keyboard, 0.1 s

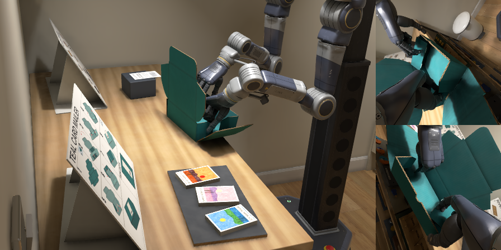R 84 640 1595, -25 96 12, -67 -8 -74, 64, tips 15 7 124, 24 85 125, 7 88 125, -10 40 66, -21 39 59. L 86 667 1391, -43 85 -30, 38 -13 -91, 0, tips 15 -43 123, 16 -55 126, 6 -45 63, -10 -43 56, -22 -41 51. Base. Camera 1544, 1 43 90, 100 -3 0

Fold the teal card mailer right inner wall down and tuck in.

R> a1 w2 i2 q2 l1 x2 thumb 0 2 0
